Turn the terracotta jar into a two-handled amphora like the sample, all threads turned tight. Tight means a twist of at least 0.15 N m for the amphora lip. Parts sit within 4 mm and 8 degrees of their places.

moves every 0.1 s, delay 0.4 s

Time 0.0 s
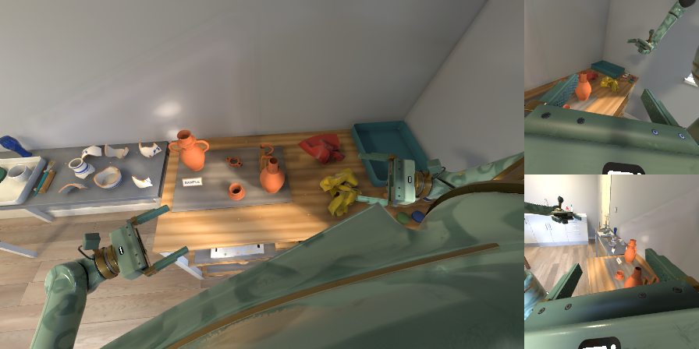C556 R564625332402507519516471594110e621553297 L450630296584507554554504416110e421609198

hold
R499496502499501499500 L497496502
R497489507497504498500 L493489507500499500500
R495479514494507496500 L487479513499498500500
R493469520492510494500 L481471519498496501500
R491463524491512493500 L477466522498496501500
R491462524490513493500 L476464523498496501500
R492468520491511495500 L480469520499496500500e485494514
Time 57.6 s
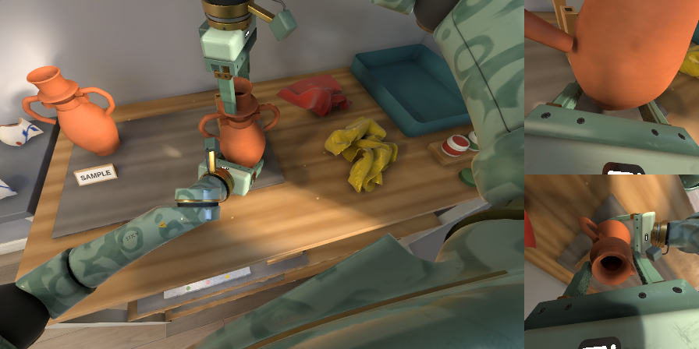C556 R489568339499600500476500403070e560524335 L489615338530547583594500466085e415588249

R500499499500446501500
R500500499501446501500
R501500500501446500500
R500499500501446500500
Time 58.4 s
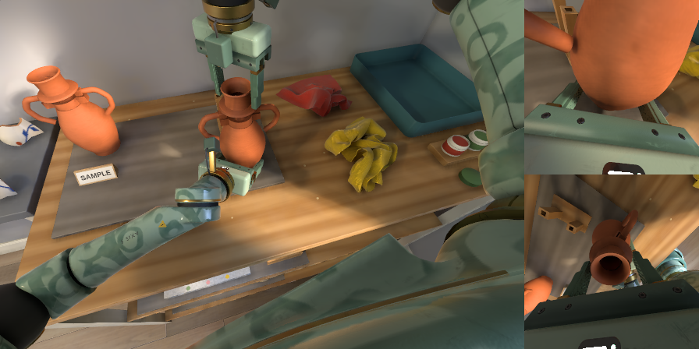C556 R489569339499600500591501460070e561518334 L489615338530547583594500466085e415588249

R500499500500446500500
R500499500501446501500
R501499500501447501500
R501499500500446500500
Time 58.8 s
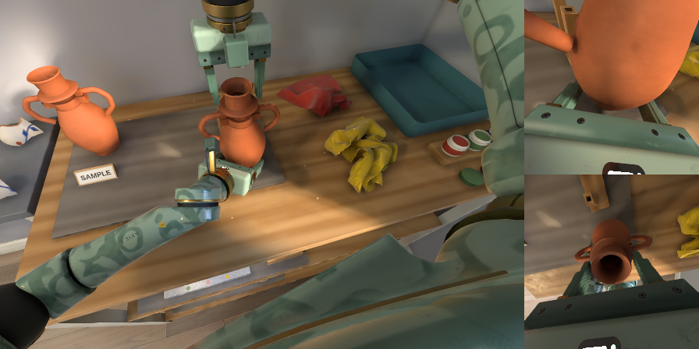C556 R489569339500600500594500535070e561515333 L489615338530547583594500466085e415588249

R500500499500446500500
R499500499500446500500
R500500500500446500500
R500499500500446500500
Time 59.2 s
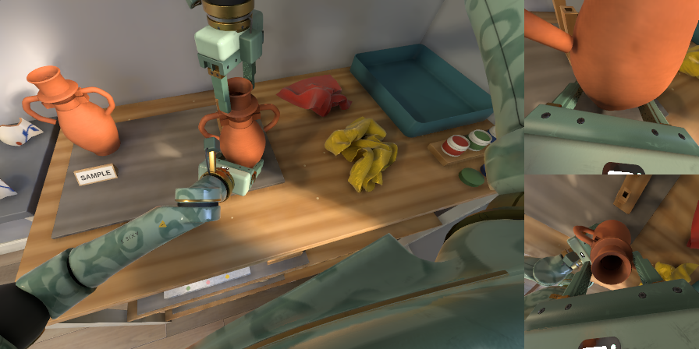C556 R489568339499600501534500594070e561512332 L489615338530547583594500466085e415588249

R500499500500446500500
R501499500501446500500
R500500500501446500500
R500500499500446500500
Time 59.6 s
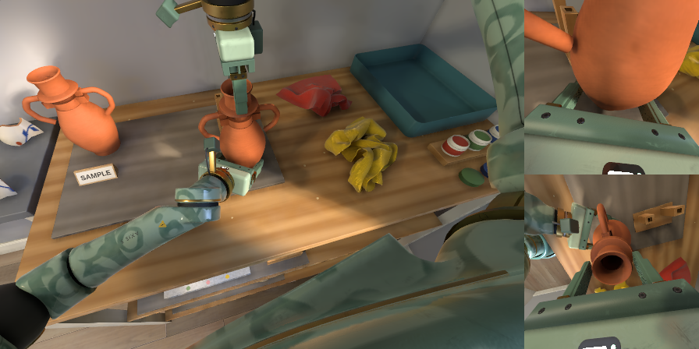C556 R489569339499600500467500594070e561511332 L489615338530547583594500466085e415588249

R500500499500446500500
R500499500500446500500
R500499500500446500500
R500499500500449500500
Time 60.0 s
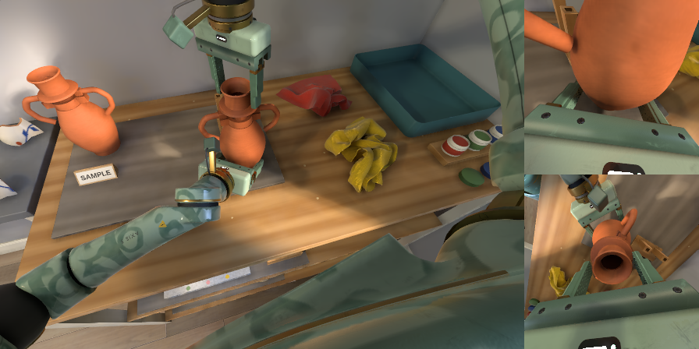C556 R489569339499600501406499535070e561508331 L489615338530547583594500466085e415588249

R501500500500460500500
R500500499500474500500
R500499499500487500500
hold
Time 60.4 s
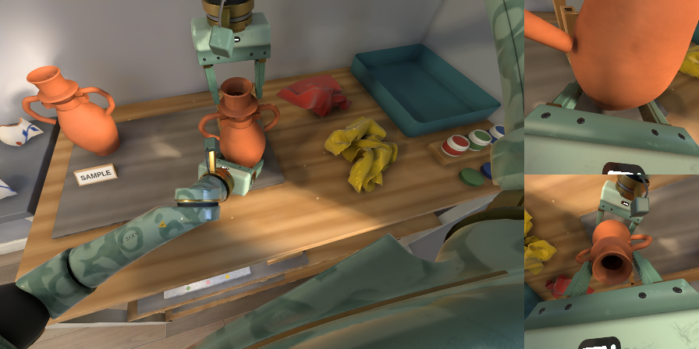C556 R489568339499600500408499460070e561507331 L489615338530547583594500466085e415588249

hold
R500500500500500500479
hold
hold
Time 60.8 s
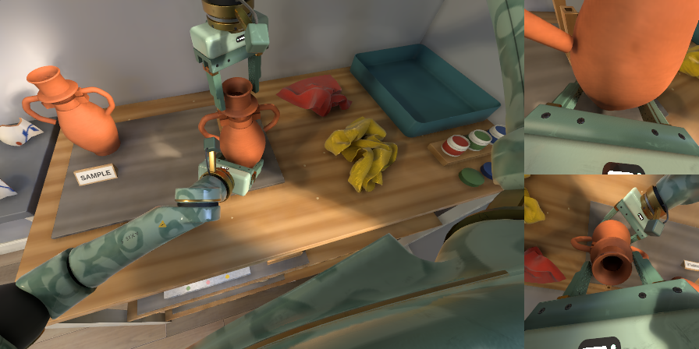C556 R489568339499600500426499432070e560506330 L489615338530547583594500466085e415588249

hold
hold
hold
R501500500500514500490
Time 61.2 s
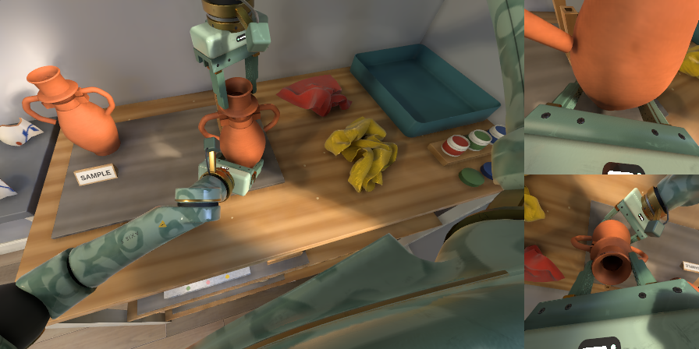C556 R489568339499600500427500432057e560507330 L489615338530547583594500466085e415588249

R501500500500529500500
R501500500500542500500
R500500499500551500500
R500500499500556500500
R501500499500557500500
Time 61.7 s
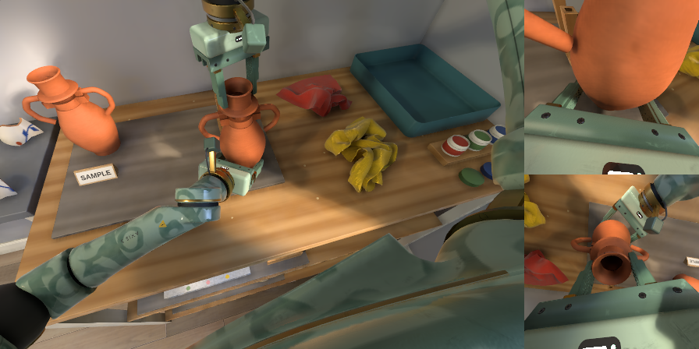C556 R489568339499600500415499448057e561507331 L489615338530547583594500466085e415588249

R501500500499557500500
R501500500499557500500
R500500499499557500500
R500500499500557500500e500500500
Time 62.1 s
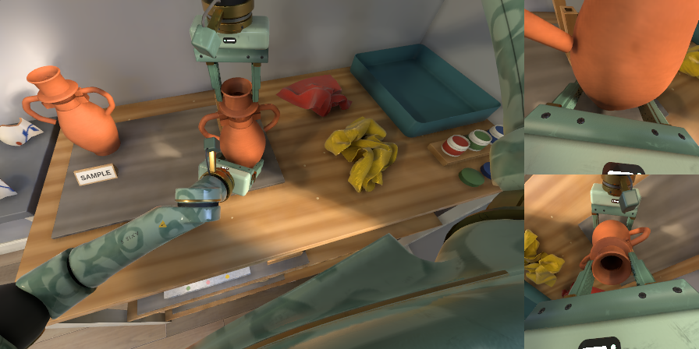C556 R489569339499600501401499511057e561508331 L489615338530547583594500466085e415588249

R501500499499557500500
R501500499499557500500
R501500499499557500500
R501501499499557500500
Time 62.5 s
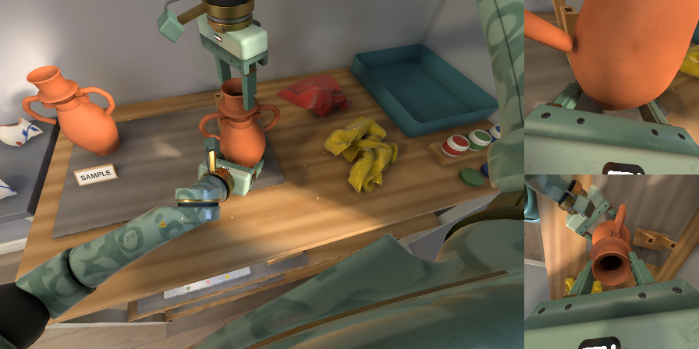C556 R489569339499600501440499580057e561510332 L489615338530547583594500466085e415588249

R500501499499557500500
R500501499499557500500
R500501499499556500500
R501501499499557500500
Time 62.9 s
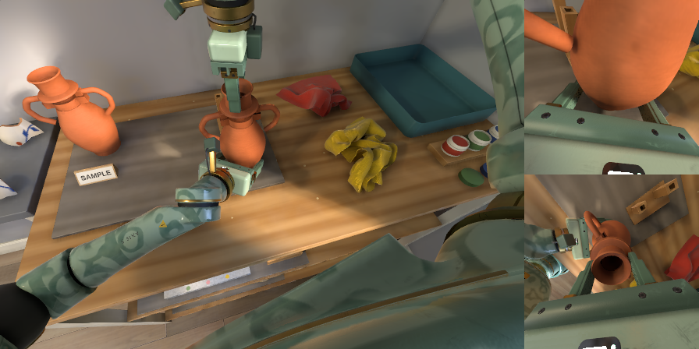C556 R489569339499600501527499596057e561512332 L489615338530547583594500466085e415588249

R501501499499557501500
R500501499499557501500
R500501499499557500500
R500501499500557500500
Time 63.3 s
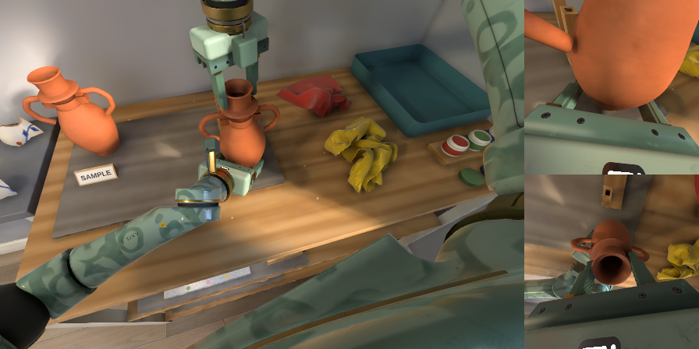C556 R489569339500600501583500555057e561514333 L489615338530547583594500466085e415588249

R500501499500557501500
R500501499500557501500
R500501499500557500500
R500501500500557500500
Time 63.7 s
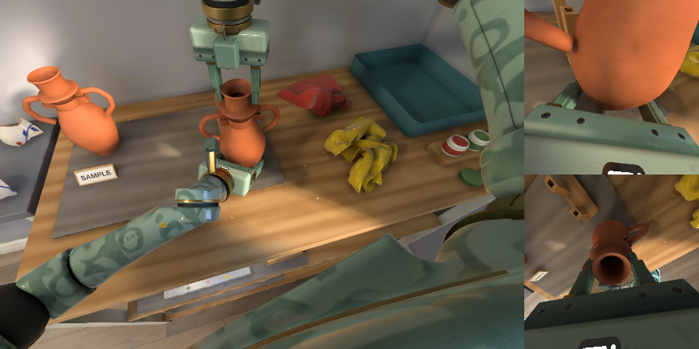C556 R489569339500600500597500476057e561517334 L489615338530547583594500466085e415588249

R500501499500556500500
R500501499500555500500
R500501499500545500500
R500501500500531500513
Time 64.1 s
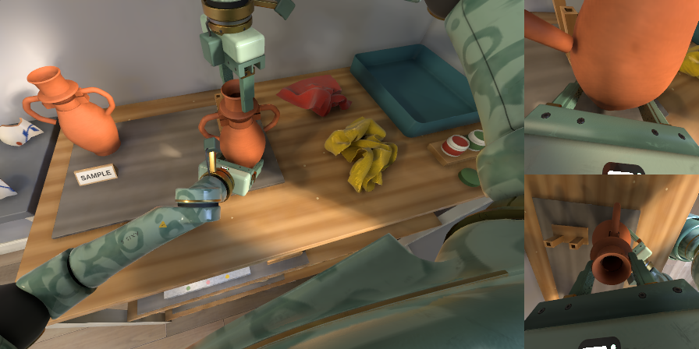C556 R489569339499600500549501413057e561520334 L489615338530547583594500466085e415588249

R500501499500507500500
R500501499500484500500
R500499500500463500500
R500499500500452500500
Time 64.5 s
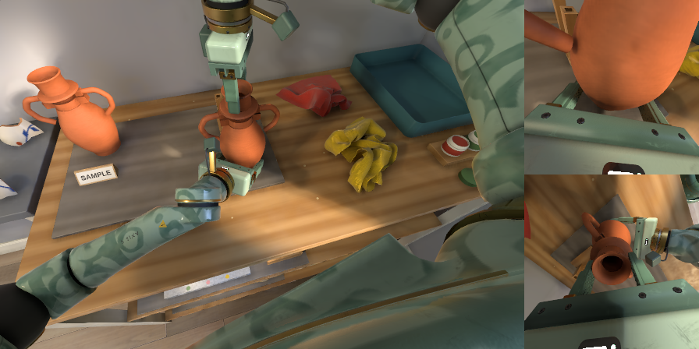C556 R489569339499600501482500402057e560524335 L489615338530547583594500466085e415588249

R500499500500447500500
R500500500501446500500
R500499500501446501500
R500499499500446500500
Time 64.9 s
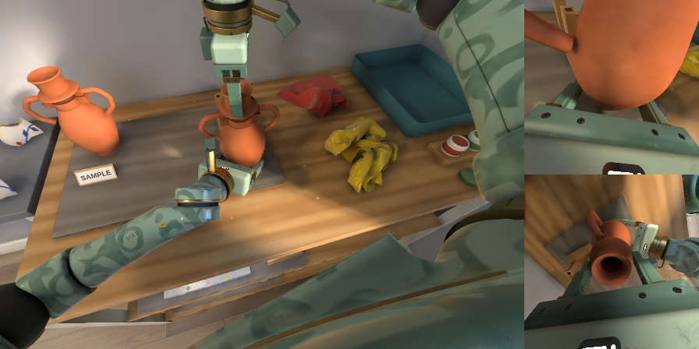C556 R489570339499600500520500402070e561523335 L489615338530547583594500466085e415588249

R501499500500446500500
R500499500500446500500
R500500500500446500500
R500500499500446500500
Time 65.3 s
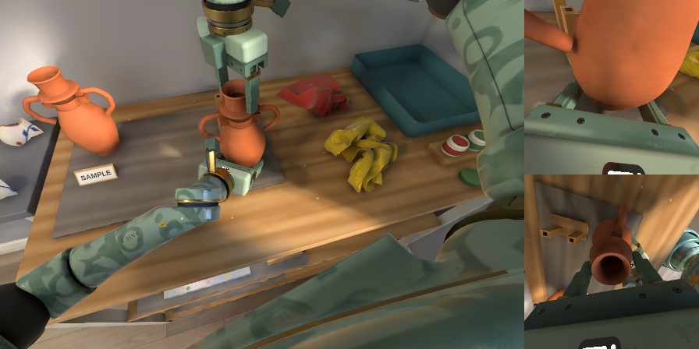C556 R489570339499600501577501436070e561520334 L489615338530547583594500466085e415588249

R500499500500446501500
R501499500501446501500
R501499500501446500500
R500500499501446500500
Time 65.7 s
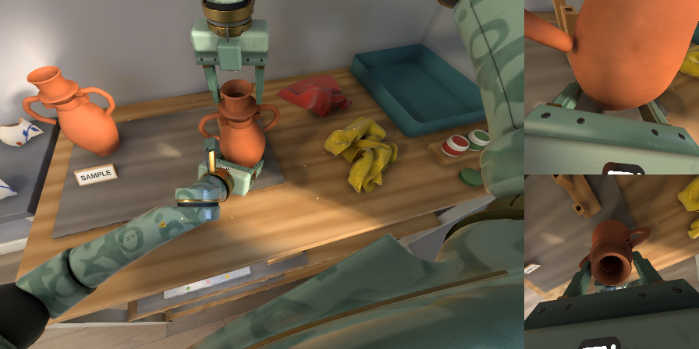C556 R489570339500600500600500508070e561517334 L489615338530547583594500466085e415588249

R499500499500446500500
R500500500500446500500
R500499500500446500500
R501499500500446500500
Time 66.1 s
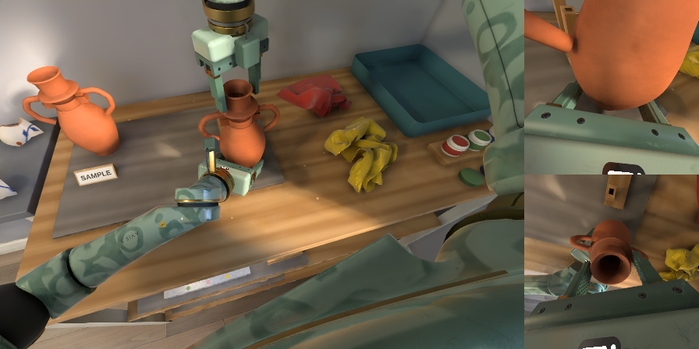C556 R489570339499600501558500582070e561514333 L489615338530547583594500466085e415588249

R500499500500446500500
R500499500500447500500
R500500499500447500500
R500500499500446500500
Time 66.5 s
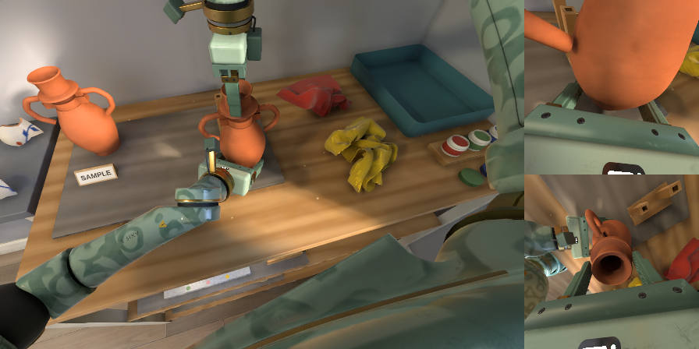C556 R489570339499600500494500600070e561512332 L489615338530547583594500466085e415588249

R500500500501446500500
R500499500500446500500
R501499499500446500500
R500499500500446500500
